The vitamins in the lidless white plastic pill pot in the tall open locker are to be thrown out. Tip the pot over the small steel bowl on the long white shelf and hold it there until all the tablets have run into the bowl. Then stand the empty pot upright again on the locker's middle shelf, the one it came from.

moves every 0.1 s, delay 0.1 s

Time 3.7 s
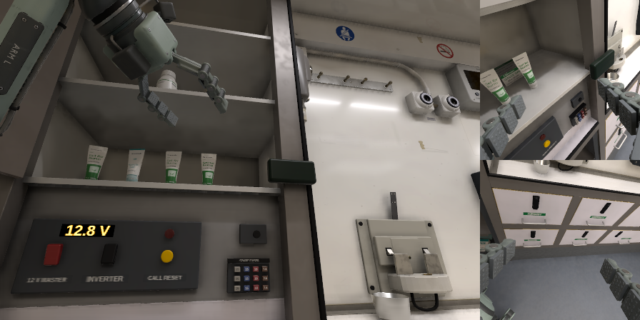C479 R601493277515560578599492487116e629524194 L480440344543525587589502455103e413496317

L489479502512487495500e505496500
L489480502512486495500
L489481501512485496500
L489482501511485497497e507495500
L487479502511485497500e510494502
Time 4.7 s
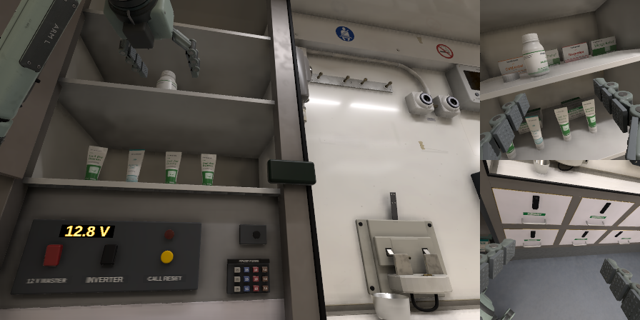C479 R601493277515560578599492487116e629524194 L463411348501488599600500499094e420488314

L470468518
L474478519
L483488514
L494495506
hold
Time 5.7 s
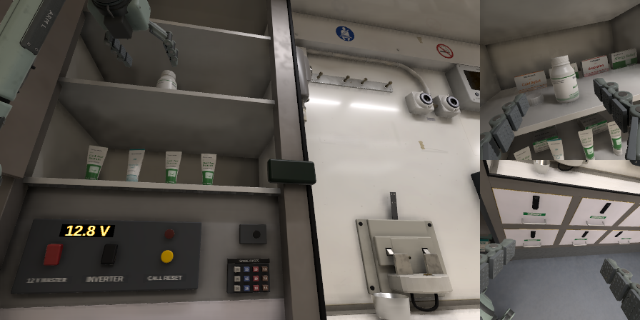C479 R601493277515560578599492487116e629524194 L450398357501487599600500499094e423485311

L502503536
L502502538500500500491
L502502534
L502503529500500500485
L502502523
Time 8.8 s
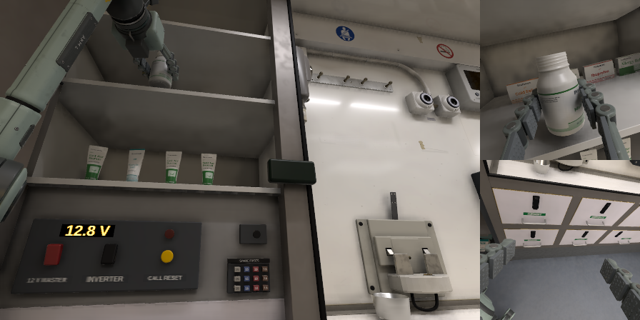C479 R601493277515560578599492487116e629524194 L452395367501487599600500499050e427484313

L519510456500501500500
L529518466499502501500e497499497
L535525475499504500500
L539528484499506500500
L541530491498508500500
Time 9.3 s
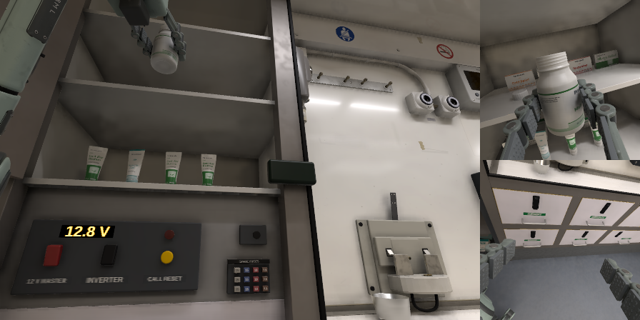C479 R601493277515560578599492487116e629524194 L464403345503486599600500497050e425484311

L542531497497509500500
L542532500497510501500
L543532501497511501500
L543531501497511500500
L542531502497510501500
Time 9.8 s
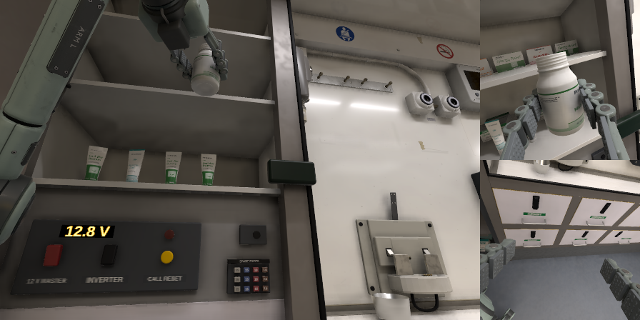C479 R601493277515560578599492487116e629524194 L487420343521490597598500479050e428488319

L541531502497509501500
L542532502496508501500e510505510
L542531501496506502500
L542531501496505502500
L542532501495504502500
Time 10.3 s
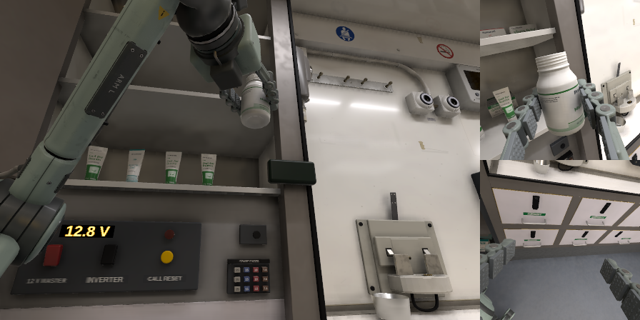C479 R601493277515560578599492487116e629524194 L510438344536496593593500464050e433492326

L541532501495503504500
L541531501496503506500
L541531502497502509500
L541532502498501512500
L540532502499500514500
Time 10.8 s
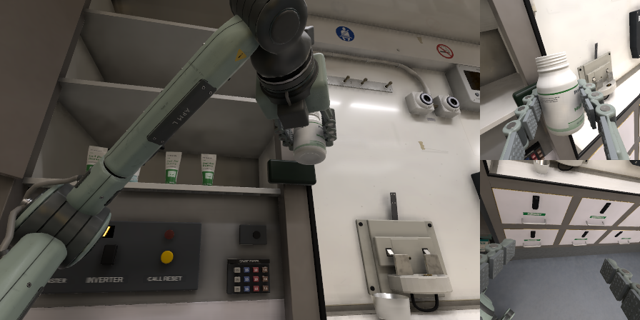C479 R601493277515560578599492487116e629524194 L534456344540507591591506459050e447492330

L539532504499500515500
L538533508499499516500e529497498
L537534512498498516500e529499497
L534534517497498516500
L530533522496498516500
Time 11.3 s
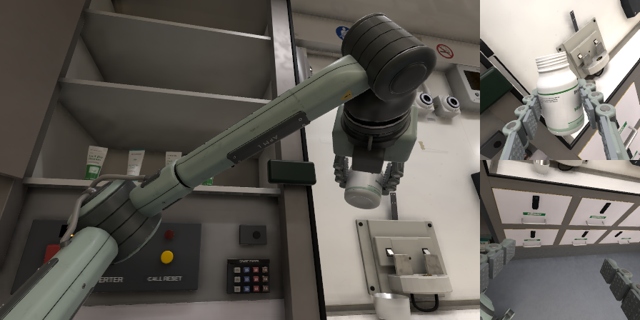C479 R601493277515560578599492487116e629524194 L556474348534521592586531461050e464491329

L525532528496497516500
L520531533495496515500
L514529539494496515500
L509527543494497515500
L505525545495498514500
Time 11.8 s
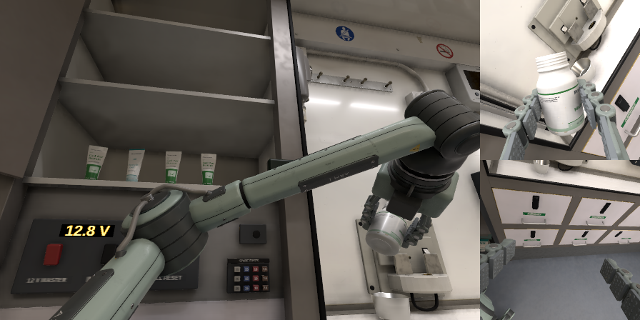C479 R601493277515560578599492487116e629524194 L569492365518539590576553462050e479495330

L503523546496499512500
L502522546496499510500
L502521544497500507500
L501518537499500504500
L500513528500500502500
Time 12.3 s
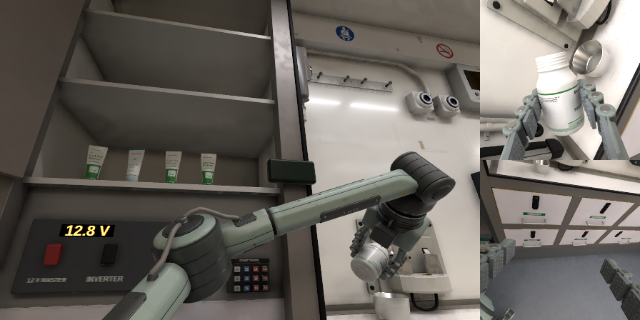C479 R601493277515560578599492487116e629524194 L571507392506550586563565458050e487503334

L500506515
L500500505
hold
hold
hold
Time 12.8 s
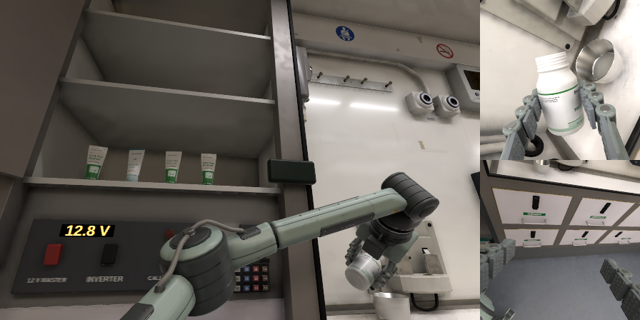C479 R601493277515560578599492487116e629524194 L571510398505550587563566458050e488505335

hold
hold
L500499499
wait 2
L500499500
hold
L499500501501501502500
L498501502502502506500
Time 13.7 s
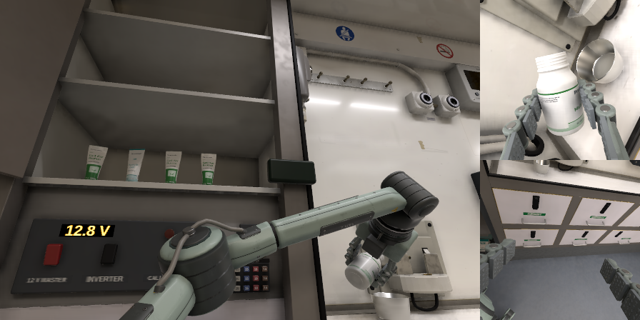C479 R601493277515560578599492487116e629524194 L571509398506550587562566458050e488505335

L497502505503504510500
L497503506504505513500
L496504507505506515500
L497504506505506516500
L498504506504506516500
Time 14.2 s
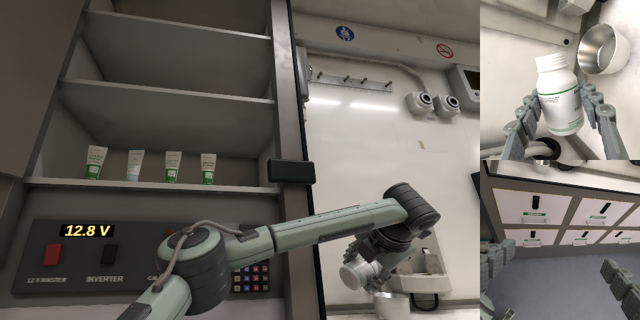C479 R601493277515560578599492487116e629524194 L570511401503544590541581459050e486505335

L500504505504505516500
L500504504505505516500
L501503503505505517500
L501501503504504517500
L502500502503504516500
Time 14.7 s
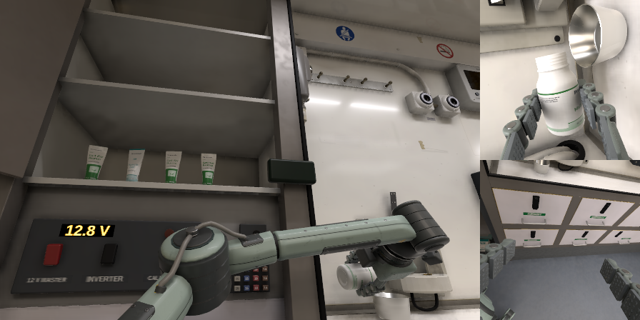C479 R601493277515560578599492487116e629524194 L570513403499536593509593464050e487505335

L503500502504504516500
L504499501504504517500
L504498501504503517500
L504497501503503517500
L504497501503503517500
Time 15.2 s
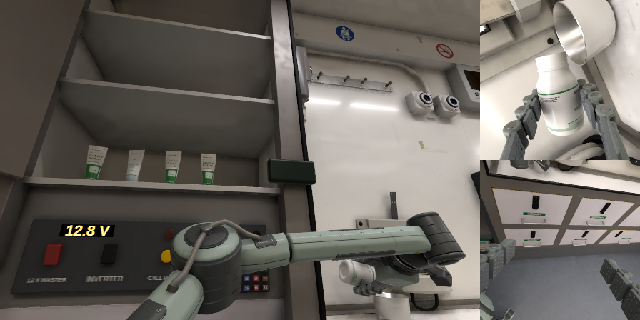C479 R601493277515560578599492487116e629524194 L572513404495528596477593471050e491504333

L505497501503502517500
L506497500503502516500
L506497500503502516500
L506496499503502516500
L506496499502501516500
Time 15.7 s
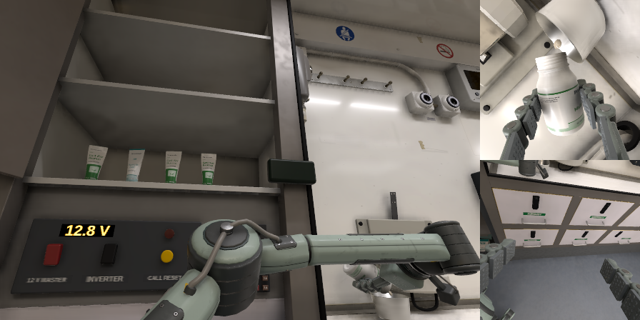C479 R601493277515560578599492487116e629524194 L575512405491521597447582478050e496504329

L506496499502501516500
L506496500502501516500
L507497500502501516500
L507497499502500515500
L508497499502500515500
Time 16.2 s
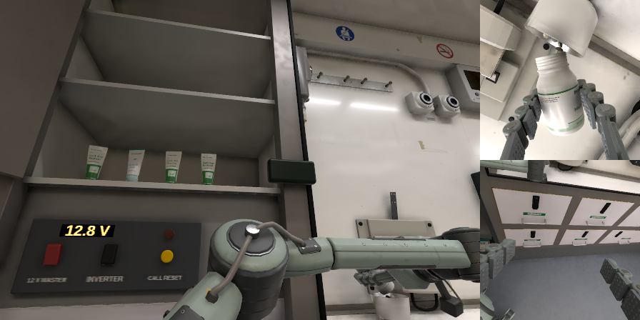C479 R601493277515560578599492487116e629524194 L578510405487514598424562481050e503504325

L508497499502500516500
L506498499502500514500
L505498499501500511500
L503498500500500507500
hold
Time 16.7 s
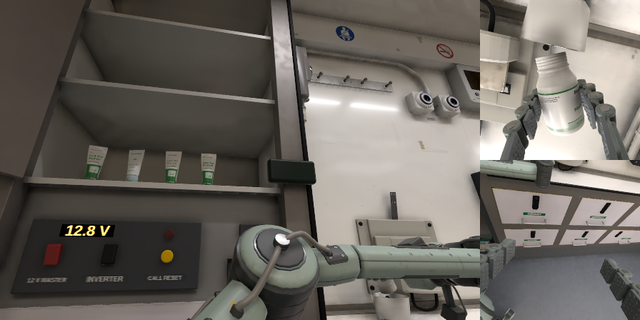C479 R601493277515560578599492487116e629524194 L582508404484507598411541482050e509506322

hold
hold
hold
hold
hold
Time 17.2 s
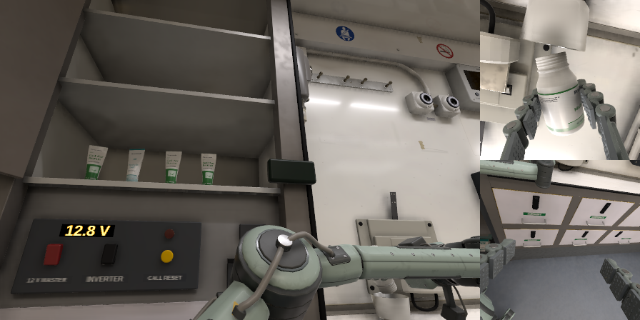C479 R601493277515560578599492487116e629524194 L582509404484507598410540483050e510506322

hold
hold
L500500500
L500501500
hold
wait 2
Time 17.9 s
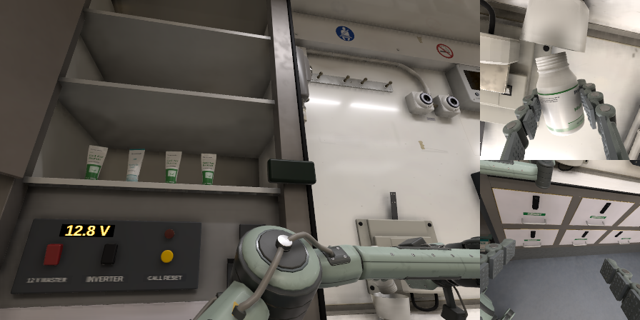C479 R601493277515560578599492487116e629524194 L582509404484507598410540483050e510507322

L497499501500499495500
L494497501500499488500
L491493500499500482500
L490489500498500477500
L488487501497500474500
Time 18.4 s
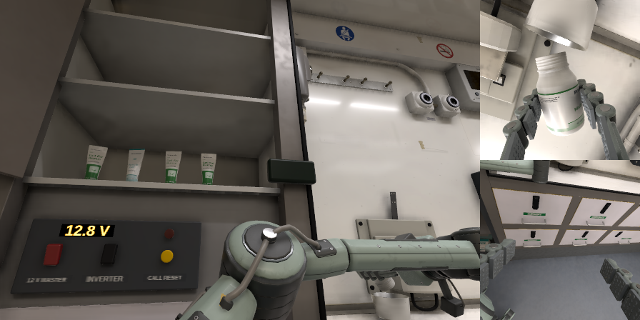C479 R601493277515560578599492487116e629524194 L579507405485512598421558481050e506505323

L489488501497499473500
L490488500496498474500
L490486497496499474500
L487479485499504475500
L485472470501510477500
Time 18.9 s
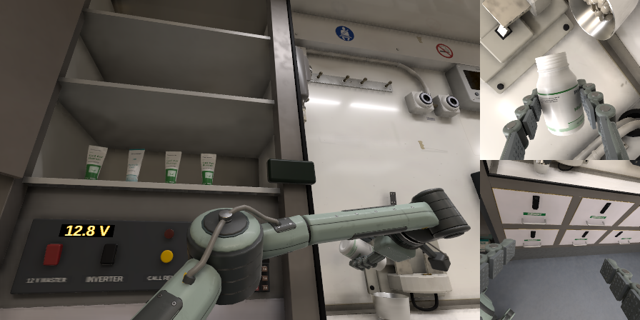C479 R601493277515560578599492487116e629524194 L573499403494524597459588476050e497500326

L488472456501513477500
L494478447499512476500
L497482443498510476500
L495482442498508476500e474490496
L490479444497506477500e477490494
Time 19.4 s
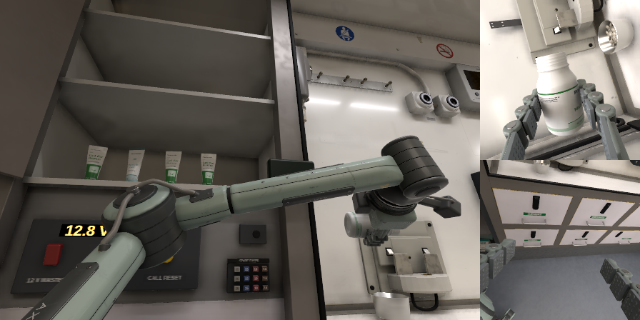C479 R601493277515560579599493487116e629524194 L568486376525519595499598481050e471492329

L485475447496505477500e478491495
L476470454496504477500e475493495
L468467462496502478500e472494495
L461464472495501479500e470497495
L457462480496500479500e469499496
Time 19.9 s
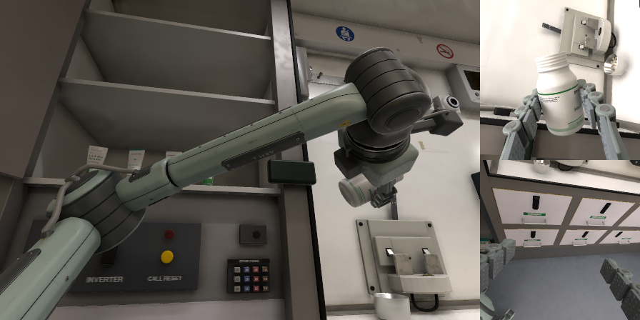C479 R601493277515560579599492487116e629524194 L555471351539510591540588473050e457488327

L453462488496498480500e469501496
L452462493496497480500e471501495
L451463496496496480500
L450463498497495481500
L450462499498494482500
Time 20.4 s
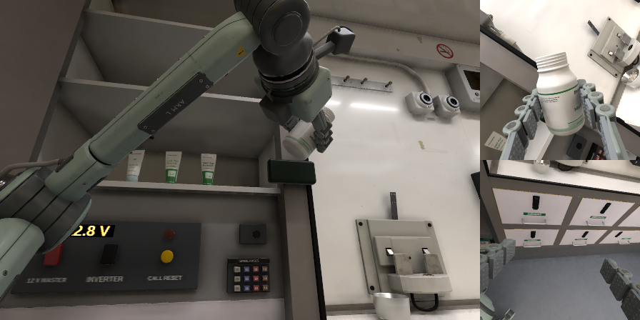C479 R601493277515560579599492487116e629524194 L528450345538502593571563469050e440488324

L451462498498493482500
L451462498498493482500
L450461498499493483500
L449461498500492484500
L450461498500492485500e489492484
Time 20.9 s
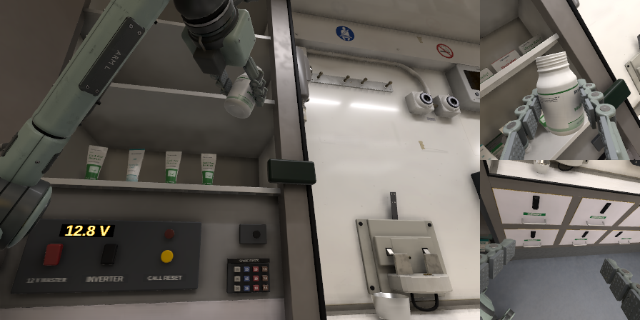C479 R601493277515560578599492487116e629524194 L500428344526495597591534478050e431488320

L451461498500492486500
L450461498501491486500
L450461500502491487500
L451462503502492489500
L451464510502494491500
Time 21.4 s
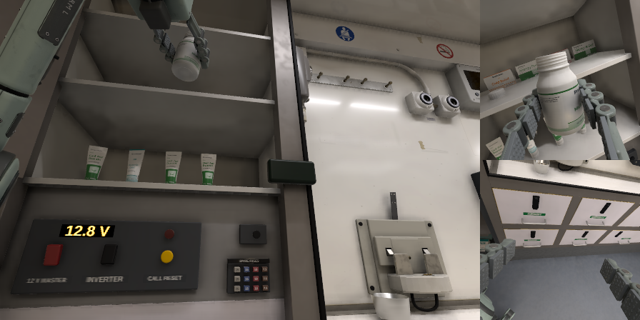C479 R601493277515560578599492487116e629524194 L472407344508491599599509492050e427483311

L453467518502495493500e503496496
L462475533502496496500
L474485547
L487496552
L497503549
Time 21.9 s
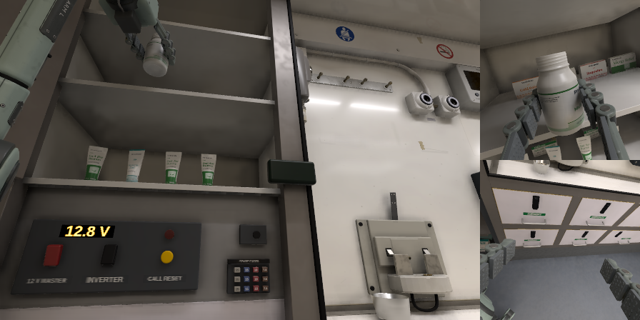C479 R601493277515560578599492487116e629524194 L452393361501489599600500499050e428481309

L502505540
L501506530
L500506520
L501507515
L502507510
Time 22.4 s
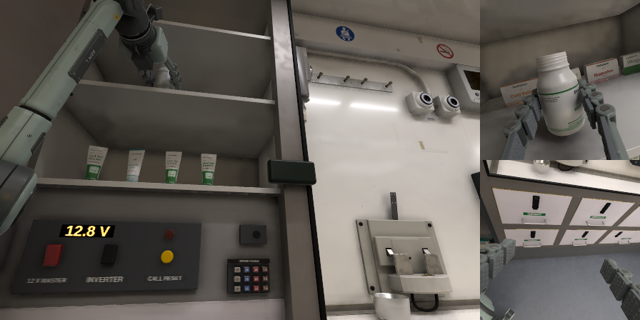C479 R601493277515560578599492487116e629524194 L451396379501488599600500499050e429485316

L501507506
L500507503
L500507501
hold
hold
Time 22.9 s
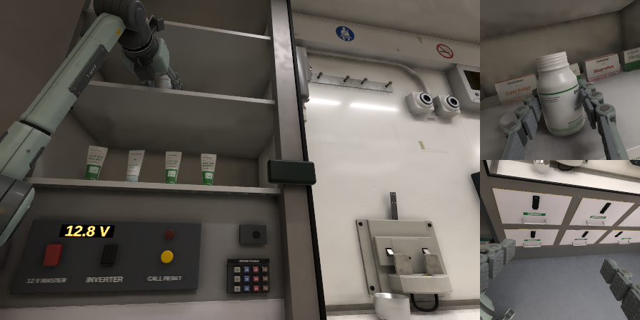C479 R601493277515560578599492487116e629524194 L452400381501488599600500499050e426489319

hold
L500501500499500500534
hold
hold
hold
hold
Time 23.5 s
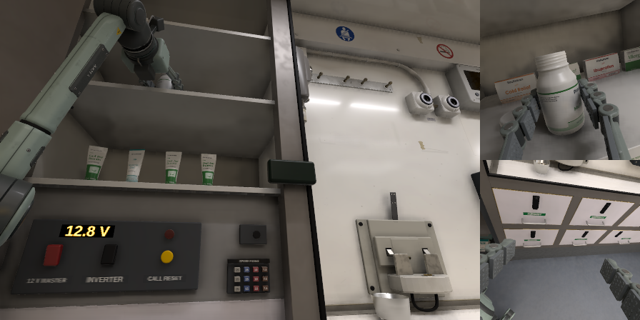C479 R601493277515560578599492487116e629524194 L452400381501489599600500499059e427489319

hold
hold
hold
L500500494
L500499485
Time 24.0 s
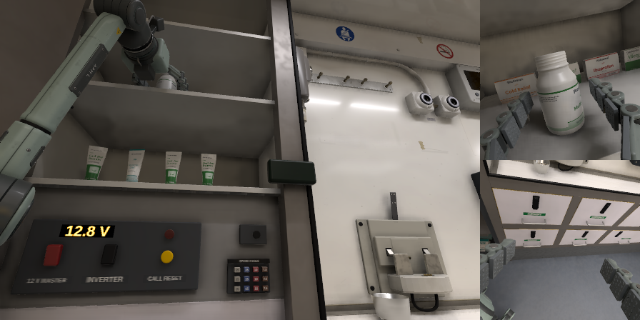C479 R601493277515560578599492487116e629524194 L452400381501489599600500499084e427489318

L499498474
L499498465
L500497459
L500496456
L500497457500500500531
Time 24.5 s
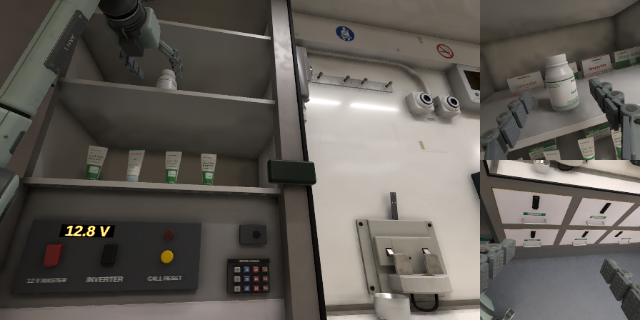C479 R601493277515560578599492487116e629524194 L452399363501488599600500499084e425487315

L499498459
L500498465500500500532
L500498473
L500499485499500500500
L500499494
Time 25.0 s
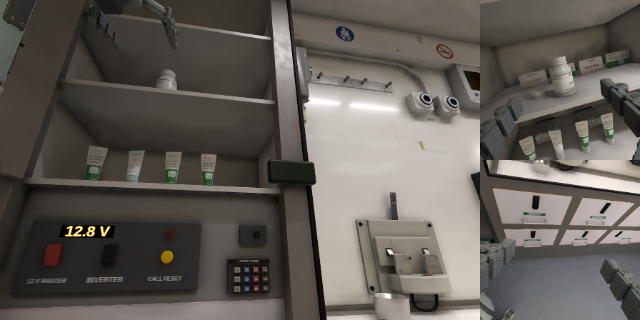C479 R601493277515560578599492487116e629524194 L451398344501488599600500499114e424483308

hold
hold
hold
hold
hold
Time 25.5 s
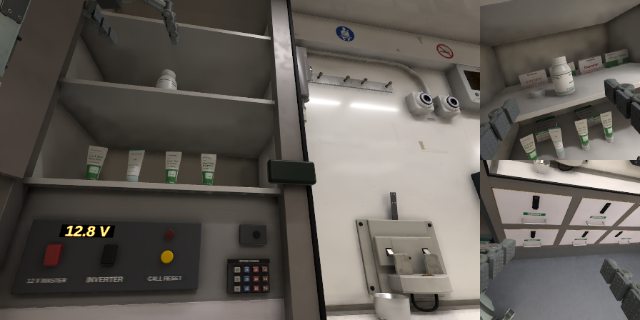C479 R601493277515560578599492487116e629524194 L451398343501488599600500499116e424482307

hold
hold
hold
hold
hold
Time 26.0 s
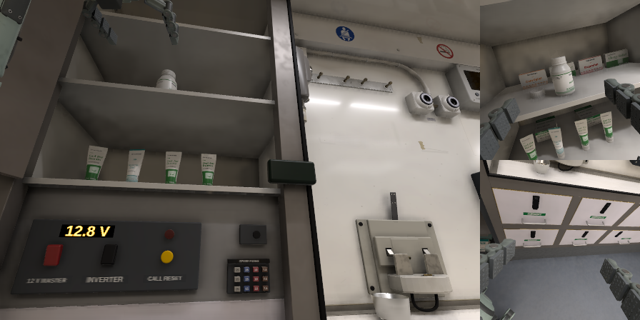C479 R601493277515560578599492487116e629524194 L451398343501488599600500499116e424482307

done
